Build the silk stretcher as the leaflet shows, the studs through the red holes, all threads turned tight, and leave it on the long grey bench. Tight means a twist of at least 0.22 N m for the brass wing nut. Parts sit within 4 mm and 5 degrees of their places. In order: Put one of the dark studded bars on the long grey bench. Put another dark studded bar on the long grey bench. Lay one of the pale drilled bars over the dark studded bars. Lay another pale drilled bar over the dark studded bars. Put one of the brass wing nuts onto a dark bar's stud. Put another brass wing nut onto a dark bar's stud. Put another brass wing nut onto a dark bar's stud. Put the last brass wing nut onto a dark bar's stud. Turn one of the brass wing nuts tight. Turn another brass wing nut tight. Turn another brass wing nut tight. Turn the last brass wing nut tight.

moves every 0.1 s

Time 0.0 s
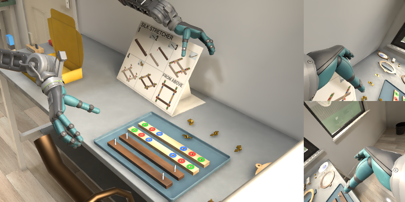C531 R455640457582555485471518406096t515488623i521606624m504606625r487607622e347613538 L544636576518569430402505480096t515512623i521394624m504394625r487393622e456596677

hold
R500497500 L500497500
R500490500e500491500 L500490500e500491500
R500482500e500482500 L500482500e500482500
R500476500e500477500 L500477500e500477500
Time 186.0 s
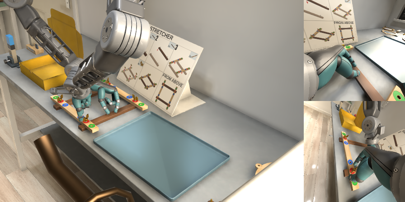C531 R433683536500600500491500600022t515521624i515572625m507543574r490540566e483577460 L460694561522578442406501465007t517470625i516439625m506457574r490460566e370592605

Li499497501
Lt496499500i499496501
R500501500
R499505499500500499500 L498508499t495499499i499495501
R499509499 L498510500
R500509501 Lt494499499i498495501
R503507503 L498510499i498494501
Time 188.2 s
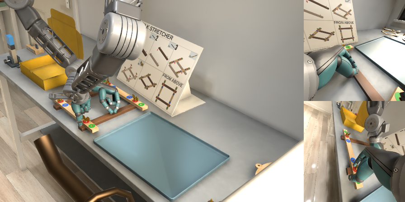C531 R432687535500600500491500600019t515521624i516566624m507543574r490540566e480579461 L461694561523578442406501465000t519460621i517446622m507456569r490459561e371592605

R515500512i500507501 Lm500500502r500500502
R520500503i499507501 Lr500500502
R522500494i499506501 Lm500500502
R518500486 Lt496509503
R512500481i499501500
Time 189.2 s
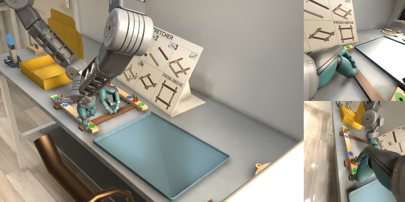C531 R437687530501600500491500600023t515521624i514574625m507543574r490540566e484575459 L461694561523578441406501465000t519460622i517446622m507457573r490459565e370592605

R480499513i501495500
R487500519
R496500521i501502501
R507500518i500505501
R514500514i500507501
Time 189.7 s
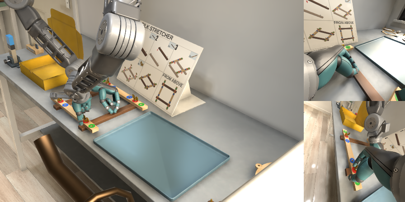C531 R433687537500600500491500600019t515521624i516566624m507543574r490540566e480579461 L461694561523578441406501465000t519460622i517446622m507457573r490459565e371592605

R519500505i499508501
R521500496i499507501
R519500488i499505501
R513500482i499501500
R503500480
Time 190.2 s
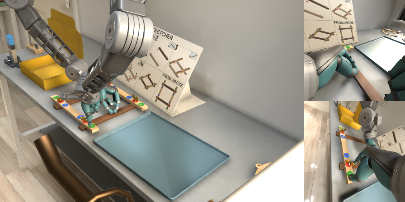C531 R441687534500600500491500600025t515521624i515578626m507543574r490540566e485576459 L461694561523578441406501465000t519460622i517446622m507457573r490459565e371592604

R494500482i499496499
R487500488i500494499
R481500495i500493499
R479500505i501493500
R480500512i501494500
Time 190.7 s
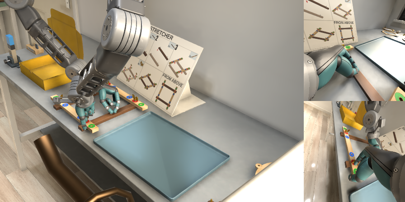C531 R436688530501600500491500600023t515521624i514574625m507543574r490540566e482576459 L461694561523578441406501465000t519460622i517446622m507457573r490459565e370592605

R485500518i501496500
R493500521i501501500
R504500520i501504501
R512500515i500507501
R519500506i499508501
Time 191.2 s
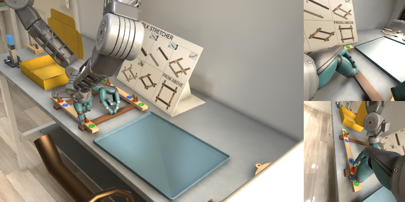C531 R434688538500600500491500600019t515521624i516567625m507543574r490540566e480579461 L461694561523578441406501465000t519460622i517446622m507457573r490459565e371592605

R521500497i499507501
R520500489i498506501
R514500484
R505500481
R496500482i500496499
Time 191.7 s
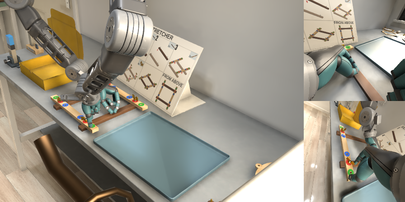C531 R441688533500600500491500600025t515521624i514578626m507543574r490540566e485575459 L461694561523578441406501465000t519460622i517446622m507457573r490459565e371592605

R487500486
R481500494i501494499
R479500504i501493499
R480500511
R485500517i501496500
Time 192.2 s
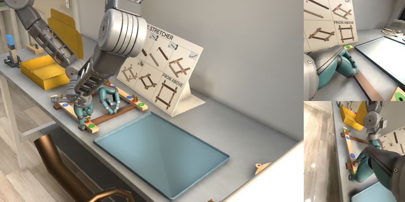C531 R434688531501600500491500600020t515521624i515569624m507543574r490540566e480576459 L461694561523578441406501465000t519460622i517446622m507457573r490459565e370592605

R492500521i501501501
R503500520i500504501
R511500516i500507501
R518500507i499507501
R519500499i499507501
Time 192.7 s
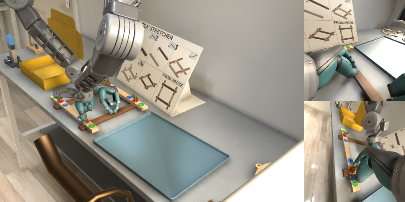C531 R434688538500600500491500600020t515521624i516568625m507543574r490540566e480579461 L461694561523578441406501465000t519460622i517446622m507457573r490459565e371592604

R509500499i499506501
R498500503
R495500503
Ri500498500
hold
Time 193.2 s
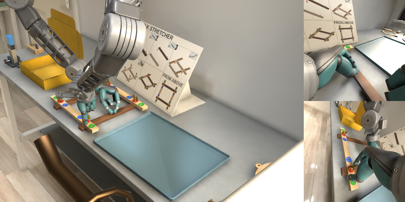C531 R436688538500600500491500600023t515521624i515574626m507543574r490540566e481579461 L461694561523578441406501465000t519461622i517446622m507457573r490459565e371592605

Ri500498499
R499500500500499500500
R500500500500490500500i500499500
R501500500500482500500
R502499500500486500500
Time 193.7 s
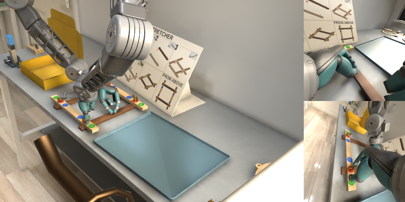C531 R437688539501600500475500597022t515521624i515572626m507543574r490540566e485580462 L461694561523578441406501465000t519461622i517446622m507457573r490459565e371592605

hold
hold
R500501499
Rt500505500i500495500
R498500503
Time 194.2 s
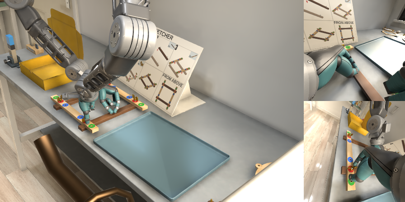C531 R437688539500600500473500596018t515523624i515570626m507543574r490540566e487580462 L461694561523578441406501465000t519461622i517446622m507457573r490459565e371592605

R497500507t500506500i500494500
R498500506t500504500i500494500
Rt500504500
Rt500504500
Ri500495499
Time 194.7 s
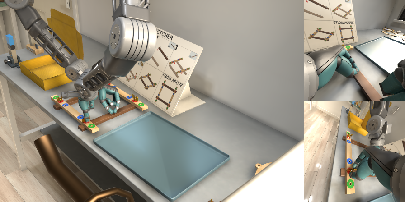C531 R436688541500600500473500596008t515530624i515563626m507543574r490540566e487581463 L461694561523578441406501465000t519461622i517446622m507457573r490459565e371592605

Rt500508498i501491497m500500498r500500498
R500500500500501500500t500501500i500501500m499500500r500500501
R500500500500511500500r500500501
R499500499500522500500i499505501m500500501
R497500498500530500500
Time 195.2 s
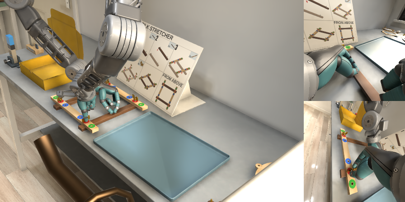C531 R436688540500600500494500600006t515532624i515562625m506543574r490540566e481580462 L461694561523578441406501465000t519461622i517446622m507456573r490459565e371592605

R499500499500535500500
R499500500500536500500
R498499501500535500500
R499500500500530499500
R499500500500523499500
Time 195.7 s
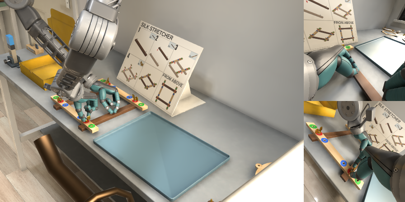C531 R436688541500600500552500586008t512530624i515563625m506543574r490540566e463579463 L461694561523578441406501465000t519461622i517446622m507456573r490459565e371592605

R499500501500520500500t504501500
R499500501500519500500
R498500501500519500500t505502500i500500501
R498500501500519500500t506502500
R498500501500519500500t507502500
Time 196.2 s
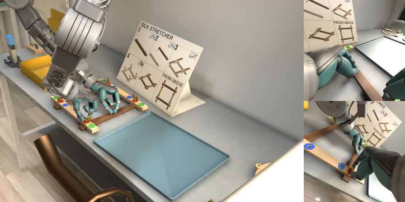C531 R436688541500600499576500565008t511530624i516563626m506543574r490540566e453579467 L461694561523578441406501465000t519461622i517446622m507456573r490459565e370592605

R499500502500518500500t508502500i499499500
R498500502500514500500t509503500
R498500502500510500500
R498500502500507501500t510503499i499499499
R499500502500506501500t511504499
